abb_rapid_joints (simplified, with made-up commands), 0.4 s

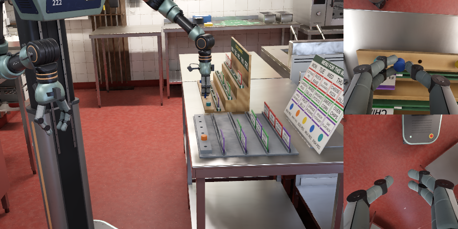R joints -24 2 133 2 -109 -89, 276 -240 169, 0 0 -100, -2 100 0, 26, tips 0 -22 146, 12 21 147, -12 21 147. L joints -34 64 84 68 -54 -56, 257 581 69, 0 -1 -100, -64 77 0, 12, tips 0 15 145, 12 -14 147, -12 -15 146. Torso joints 945. Base. Camera 1246 -823 594, -61 71 -35, 77 64 -4
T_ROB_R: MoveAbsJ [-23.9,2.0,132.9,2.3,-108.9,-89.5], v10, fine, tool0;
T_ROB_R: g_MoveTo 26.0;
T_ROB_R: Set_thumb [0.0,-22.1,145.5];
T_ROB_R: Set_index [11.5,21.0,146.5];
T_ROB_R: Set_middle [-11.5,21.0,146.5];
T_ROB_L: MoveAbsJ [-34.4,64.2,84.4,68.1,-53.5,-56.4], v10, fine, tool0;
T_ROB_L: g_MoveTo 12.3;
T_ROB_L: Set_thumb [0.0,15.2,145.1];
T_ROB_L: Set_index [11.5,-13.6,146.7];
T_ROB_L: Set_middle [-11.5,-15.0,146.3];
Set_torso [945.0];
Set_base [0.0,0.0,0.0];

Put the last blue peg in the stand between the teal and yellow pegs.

T_ROB_R: MoveAbsJ [-23.9,2.2,132.8,2.4,-108.9,-89.4], v10, fine, tool0;
T_ROB_R: g_MoveTo 25.8;
T_ROB_R: Set_thumb [0.0,-22.6,146.1];
T_ROB_R: Set_index [11.5,21.1,146.2];
T_ROB_R: Set_middle [-11.5,21.1,146.2];
T_ROB_L: MoveAbsJ [-33.7,63.3,74.6,74.0,-50.9,-67.9], v150, fine, tool0;
T_ROB_L: g_MoveTo 0.2;
T_ROB_L: Set_thumb [0.0,5.7,141.2];
T_ROB_L: Set_index [11.5,-5.7,143.8];
T_ROB_L: Set_middle [-11.5,-7.8,143.5];
